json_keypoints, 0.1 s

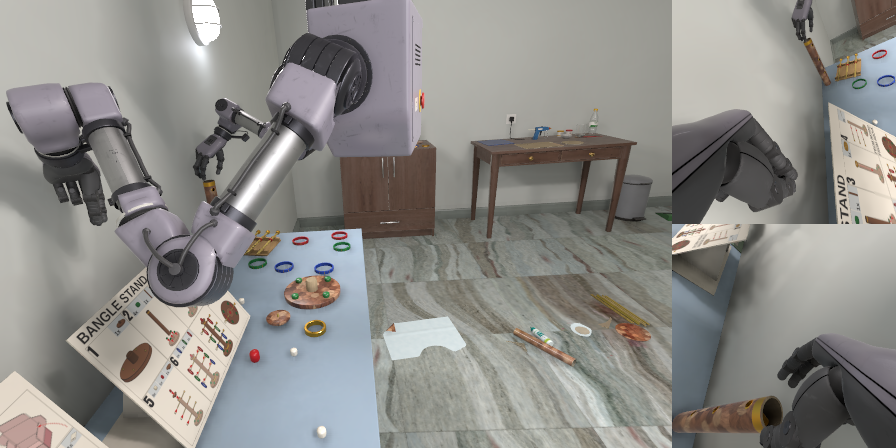R 683 -342 1095, 32 -9 -94, 28 96 1, 56, tips 15 12 125, 24 82 126, 5 82 125, -11 40 66, -27 37 59. L 479 300 1172, 0 0 -100, -70 71 0, 0, tips 13 -39 124, 20 -48 125, 5 -49 125, -12 -41 61, -27 -39 55. Base. Camera -151 804 1380, 29 -89 -36, -96 -28 -7
{"right": {"points": [644.4, -331.3, 1208.3, 672.5, -378.0, 1095.0, 694.0, -305.5, 1095.6], "thumb": [14.9, 11.7, 124.6], "index": [23.7, 82.4, 125.6], "middle": [5.0, 82.1, 125.1], "ring": [-11.3, 40.2, 65.8], "little": [-27.0, 37.4, 59.5]}, "left": {"points": [479.2, 299.6, 1292.4, 472.3, 306.9, 1172.4, 486.4, 292.7, 1172.4], "thumb": [13.2, -38.8, 123.6], "index": [20.5, -48.2, 124.8], "middle": [5.0, -48.7, 124.6], "ring": [-11.5, -41.0, 60.6], "little": [-27.4, -38.9, 54.6]}, "base": [0.0, 0.0, 0.000]}

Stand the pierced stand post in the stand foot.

{"right": {"points": [645.5, -330.9, 1208.3, 674.7, -378.2, 1095.5, 695.1, -305.3, 1095.6], "thumb": [15.0, 11.5, 124.6], "index": [23.2, 81.8, 125.8], "middle": [5.0, 82.8, 125.1], "ring": [-11.3, 40.6, 65.7]}, "left": {"points": [479.2, 299.7, 1292.1, 472.2, 307.0, 1172.2, 486.3, 292.8, 1172.1], "thumb": [14.2, -43.4, 122.8], "index": [20.5, -51.2, 124.8], "middle": [5.0, -48.6, 124.2], "little": [-27.2, -38.5, 54.9]}}
